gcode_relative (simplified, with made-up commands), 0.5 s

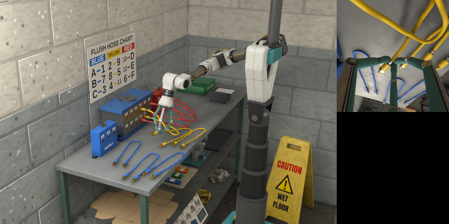R 509 141 61, 3 36 -93, -99 14 2, 3, tips 0 -13 198, 4 5 197, -3 4 196. Base. Camera -649 1847 1027, 50 -78 -38, -84 -54 1

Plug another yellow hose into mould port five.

G91 G1 X32.9 Y-42.5 Z73.2 A-1.7 B1.8 C-23.2 S44.7
M100 (thumb) 0.0 6.8 -4.7
M100 (index) -8.6 -4.7 -7.4
M100 (middle) 8.1 -5.6 -7.8
